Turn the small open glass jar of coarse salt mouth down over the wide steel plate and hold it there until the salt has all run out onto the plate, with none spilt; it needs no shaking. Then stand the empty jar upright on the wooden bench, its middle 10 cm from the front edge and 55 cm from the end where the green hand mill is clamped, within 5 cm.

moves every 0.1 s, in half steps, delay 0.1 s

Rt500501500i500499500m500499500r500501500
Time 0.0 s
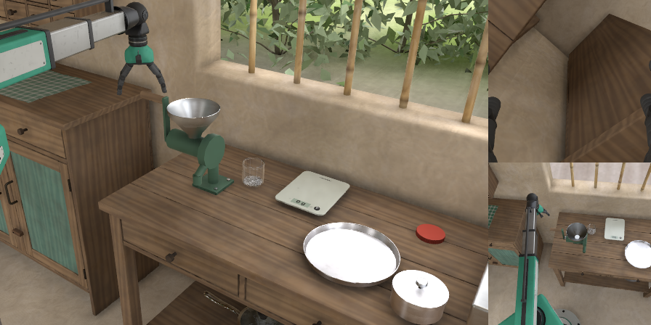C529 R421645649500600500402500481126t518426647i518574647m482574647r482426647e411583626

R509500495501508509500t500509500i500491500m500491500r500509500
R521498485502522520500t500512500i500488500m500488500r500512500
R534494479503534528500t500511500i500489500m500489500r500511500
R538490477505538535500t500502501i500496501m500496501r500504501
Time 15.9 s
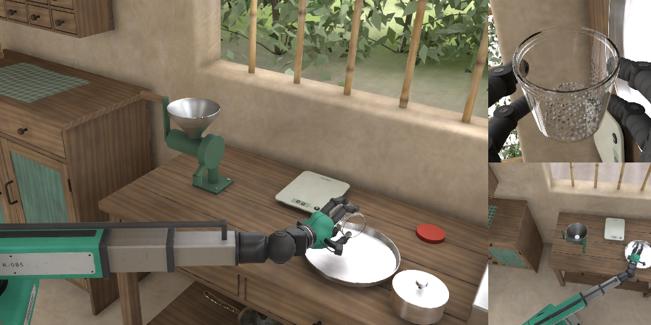C529 R574686520576512564485599499064t518458646i518539646m482539646r482459647e502679479

R500500500524504520500
R500498500526504519500
R500498500526504519500
R500498500526504519500
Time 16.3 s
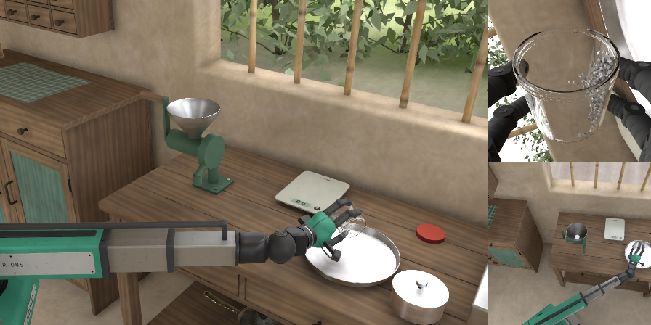C529 R574686520576511564470594519064t518458646i518539646m482539646r482459647e502679479

R499494498526504517500
R499490498528502516500
R500486500528502516500
R500484500529502513500
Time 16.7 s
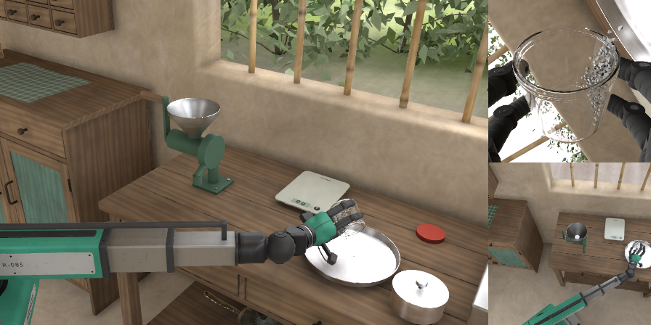C529 R574685520576509564458583538064t518458646i518539646m482539646r482459647e502679479

R500478500532502514500
R500476500536502513500
R500472500539500514500
R500470500542498515500
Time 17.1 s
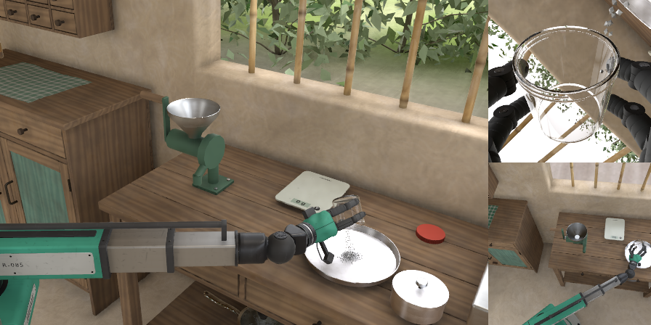C529 R574680520576502564451566557064t518458646i518539646m482539646r482459647e502679479

R500470500542498515500
R500470500543498516500
R500472500544496518500
R500474500541494517500
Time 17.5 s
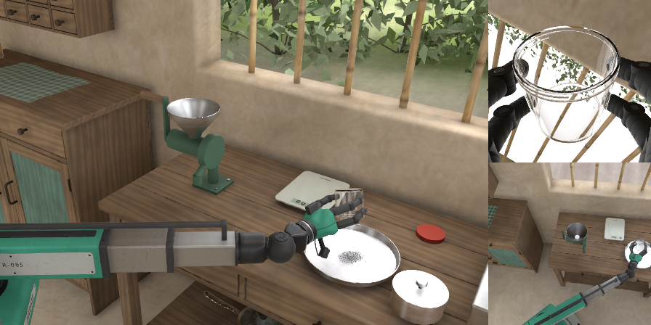C529 R574673520576491564443538573064t518458646i518539646m482539646r482459647e502679479

R500480500536494518500
R500488500531494516500
R500494500522496513500
R500498500511498507500
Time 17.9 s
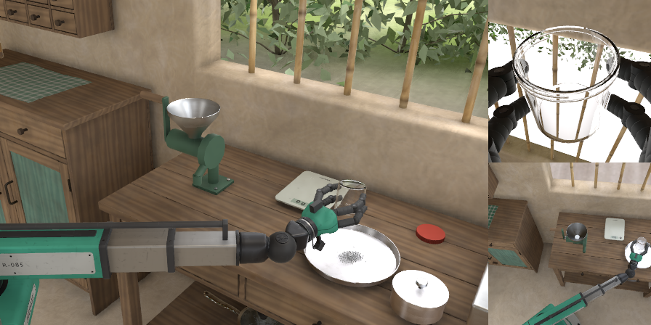C529 R574669520575483564436508577064t518458646i518539646m482539646r482459647e503679480

R498500501505500504500
hold
R500500500
hold
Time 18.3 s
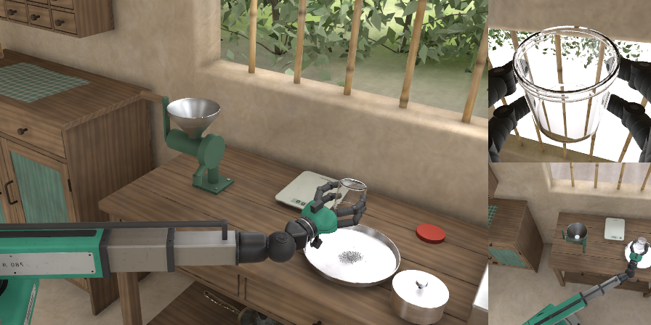C529 R574669520576483563436501577064t518458646i518539646m482539646r482459647e502679480

hold
hold
R500500500494500494500
R500500500486502488500
R500506500472506482500
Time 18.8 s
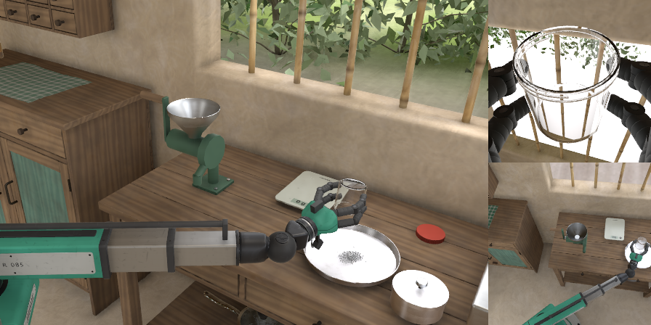C529 R574669520575483564436506577064t518458646i518539646m482539646r482459647e503679480

R500512500460508473500
R500518500448508468500
R500528500440508466500
R500534500435506467500
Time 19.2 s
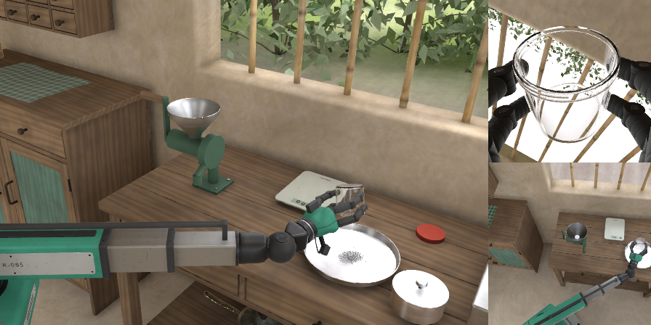C529 R574672520576489564446544572064t518458646i518539646m482539646r482459647e503679479

R500536500434504468500
R499536498435502467500
R497532499435500467500
R493528500439498465500
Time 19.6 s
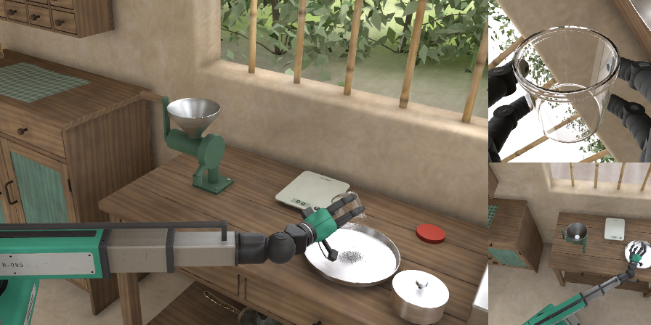C529 R574680520576502565465585540064t518458646i518539646m482539646r482459647e502679479

R488522500439496462500
R481512500442494458500
R474506499444492454500
R466502497446492453500
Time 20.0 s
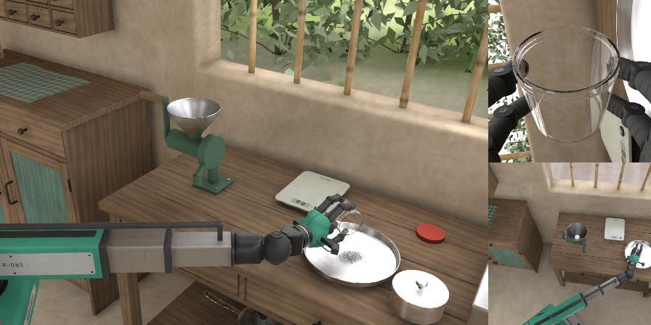C529 R571684520575508565494600495064t518458646i518539646m482539646r482459647e500679479

R460500496446490453500
R454500497448490452500
R451500497448490452500
R447500497447490450500
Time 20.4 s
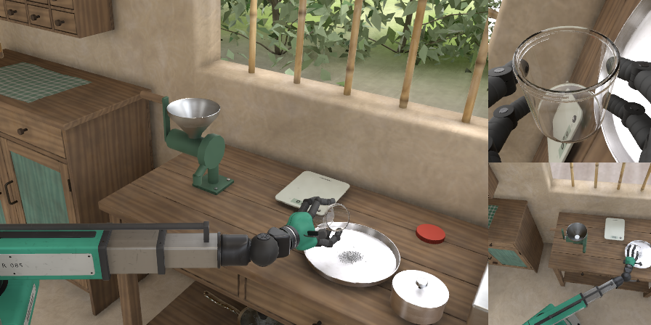C529 R561684519574508567530585457064t518458646i518539646m482539646r482459647e492679477

R447500497447490450500
R447500497449488451500
R446500495449488451500
R439500495451490450500
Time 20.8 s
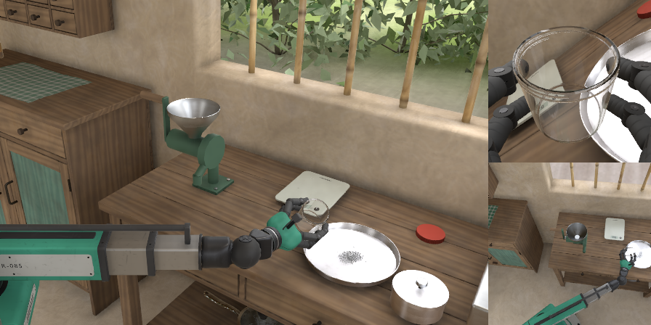C529 R549684518571508570560545434064t518458646i518539646m482539646r482459647e482679475

R429500494456488454500
R419504493466488467500
R415510495477490481500
R428524497482492497500
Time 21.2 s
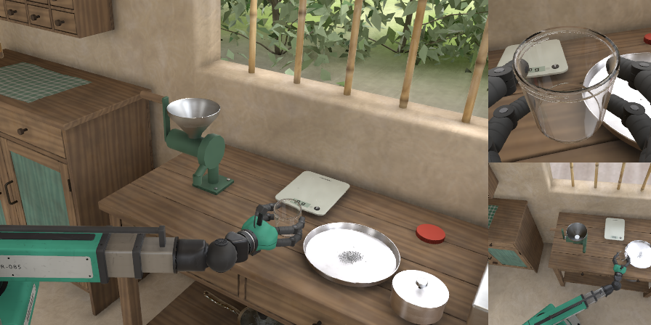C529 R533685517568509573573504432064t518458646i518539646m482539646r482459647e468679473

R449540496483494510500
R470550497482496516500
R487550498482498516500
R497540499485500514500
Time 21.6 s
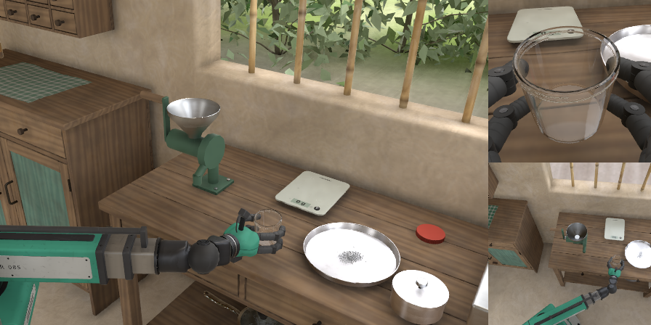C529 R522694516564524573576500435064t518458646i518538646m482539646r482459647e458679471

R500528500490500511500
R501518502494500506500
R501510502497500502500
R500504500498500501500
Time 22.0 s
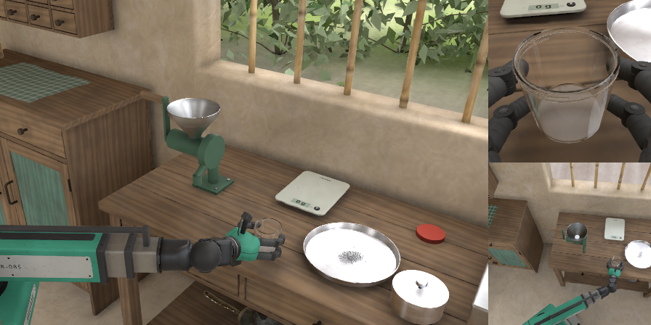C529 R522699516562533571576500434064t518458646i518539646m482539646r482459647e459679473

R500502500
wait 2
Rt500515498i500478496m500478496r500522496
Rt500505499i500492499m500492499r500508499
Rt500499500i500501500m500501500r500499500
Rt500498500i500502500m500502500r500498500
Rt500497500i500503500m500503500r500497500
Rt500496500i500504500m500504500r500496500
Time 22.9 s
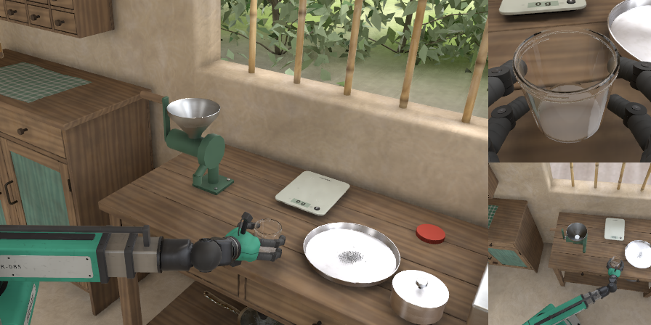C529 R522700516562534571576500434069t518456646i518541646m482541646r482456647e459679473

Rt500489500i500513500m500514500r500489500
Rt500489500i500514500m500514500r500489500
hold
Rt500497500
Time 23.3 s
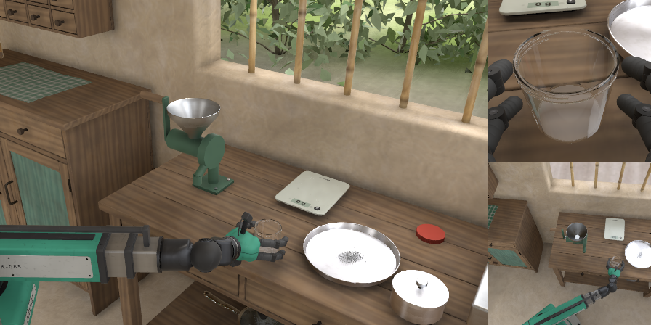C529 R522700516562534571576500434092t518445646i518553647m482553647r482446647e459679473

hold
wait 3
R499500498
R494496494502500499500
R488490488504500495500
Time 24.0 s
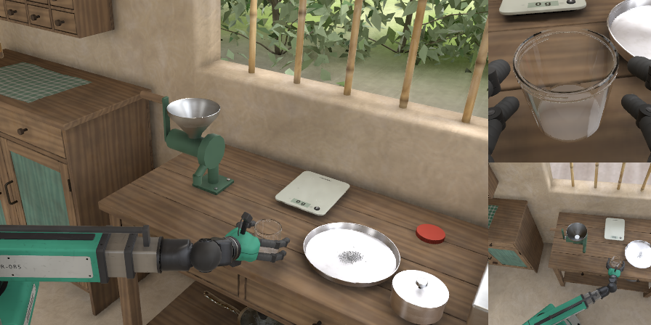C529 R522700516562533571576500434096t518444647i518556646m482556646r482444647e459679473

R479478477509500492500
R473468467513500490500
R465460458515498486500
R458454453517498485500
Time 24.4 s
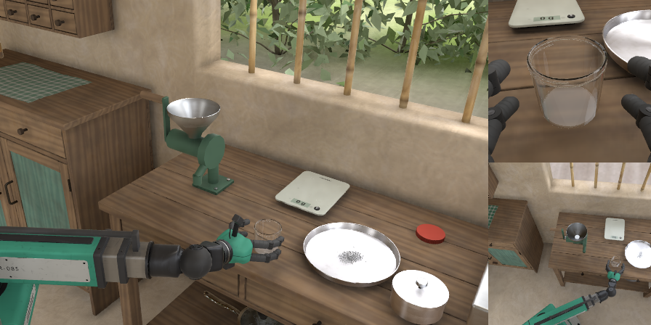C529 R517694511563524573576500435096t518444647i518556646m482556646r482444647e454679468

R457452451518498484500
R459452452518496484500
R464456456517494485500
R468464463514496489500
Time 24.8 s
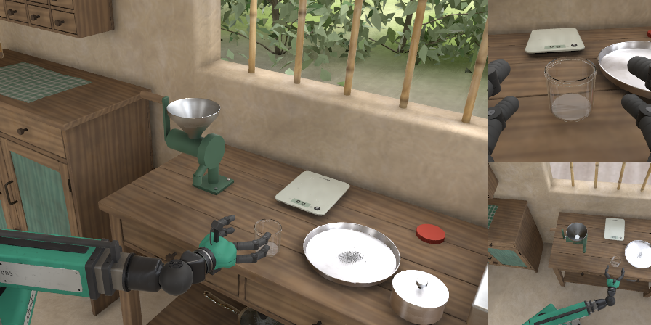C529 R508683500563507577577500437096t518444647i518556646m482556646r482444647e445679458

R478474476511496491500
R486482485
R496492493503500498500
hold
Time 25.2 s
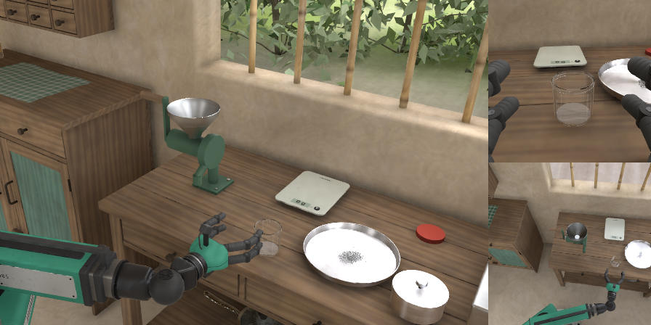C529 R503678495562498579579500438096t518444647i518556646m482556646r482444647e441679452

R500500500
hold
hold
hold
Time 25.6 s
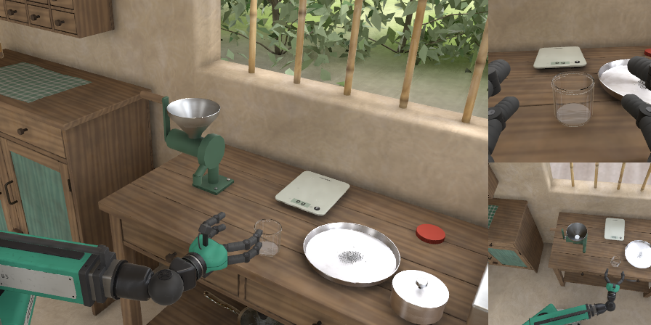C529 R503678495562498579579500438096t518444647i518556646m482556646r482444647e441679452

hold
hold
hold
hold
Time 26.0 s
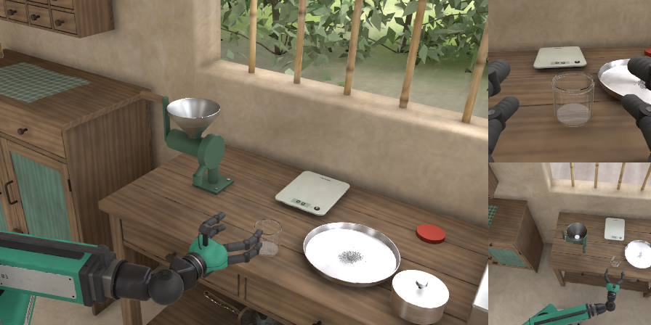C529 R503678495562498579579500438096t518444647i518556646m482556646r482444647e441679452

hold
hold
hold
hold
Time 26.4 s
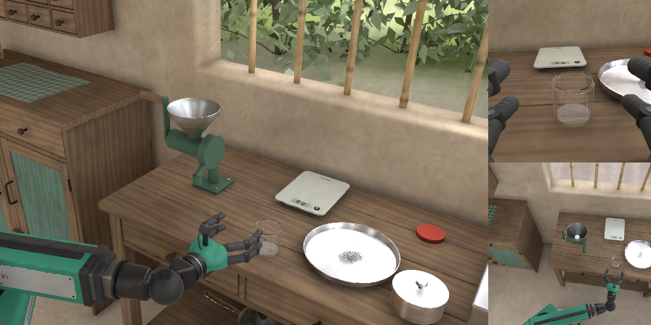C529 R503678495562498579579500438096t518444647i518556646m482556646r482444647e441679452

done
